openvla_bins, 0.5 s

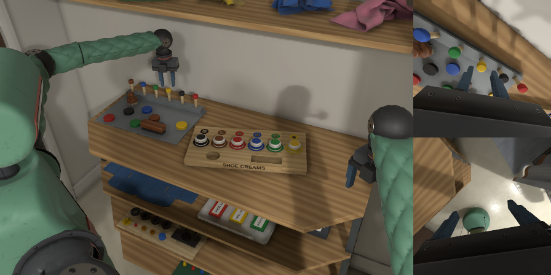R 391 142 923, 5 79 61, 54 49 -68, 110. L -174 -242 1735, 6 79 60, 98 6 -17, 39. Camera 1773, -5 -79 -61

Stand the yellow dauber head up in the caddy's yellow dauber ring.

128 128 128 128 128 128 255 127 133 134 128 128 128 90
